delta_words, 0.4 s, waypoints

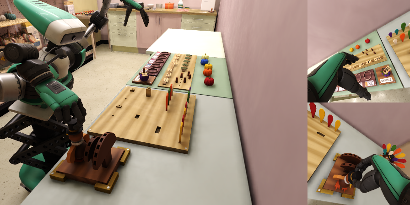R -234 352 463, -1 100 1, 90 1 -43, 21, tips 16 30 124, 24 65 125, 6 66 125, -10 42 57, -22 42 51. L -97 190 1152, 0 100 0, -100 0 -2, 96, tips 15 12 123, 21 -106 124, 4 -106 125, -13 -107 122, -28 -104 102. Base. Camera 502, 1 52 86, 100 -2 0

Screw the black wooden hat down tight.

R left 1 cw 45 close 15t501515495i499492498m500492497r499501499l500500500 L right 0 tipaway 0 B500500500
